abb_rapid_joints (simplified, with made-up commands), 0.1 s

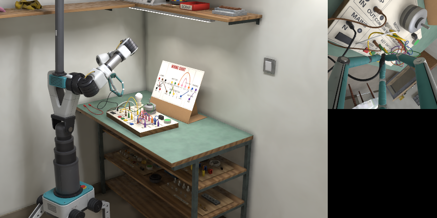R joints 127 9 -123 93 -64 107 -18, 437 -113 990, -15 -65 -74, -1 -75 66, 7, tips 0 -10 199, 9 7 199, -8 4 198. Torso joints 275. Base. Camera -1763 -2046 1935, 77 54 -34, 58 -82 0
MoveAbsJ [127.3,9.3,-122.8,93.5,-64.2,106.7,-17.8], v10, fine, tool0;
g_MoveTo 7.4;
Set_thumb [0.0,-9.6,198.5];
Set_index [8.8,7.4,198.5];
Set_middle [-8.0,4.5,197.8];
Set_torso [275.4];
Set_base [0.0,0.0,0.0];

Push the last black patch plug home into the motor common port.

MoveAbsJ [126.0,13.7,-121.0,91.1,-68.1,107.4,-45.8], v200, fine, tool0;
g_MoveTo 0.0;
Set_thumb [0.0,1.3,194.6];
Set_index [-5.0,-2.6,192.6];
Set_middle [4.0,-2.4,192.8];
Set_torso [274.5];
Set_base [0.2,-0.1,0.0];
